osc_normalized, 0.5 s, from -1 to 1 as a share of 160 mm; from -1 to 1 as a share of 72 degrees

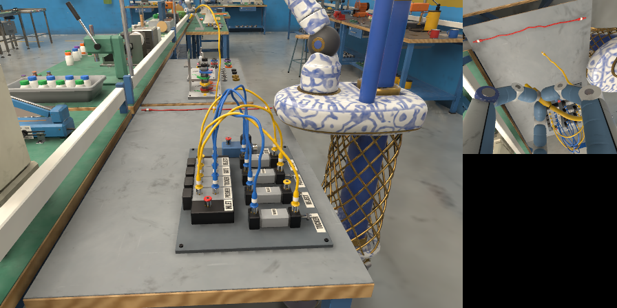R 519 -165 1220, -13 7 -99, -73 67 14, 10, tips 0 -13 131, 12 4 132, -11 7 132. Base. Camera 453 1212 1309, -5 -89 -45, -100 6 -1

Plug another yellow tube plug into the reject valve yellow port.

[0.000, 0.003, 0.000, 0.000, 0.000, 0.000, 1.00, 0.000, 0.000, 0.000, 0.000, 0.000, 0.000, 0.000, 0.000, 0.000, 0.020, 0.619, -0.001]
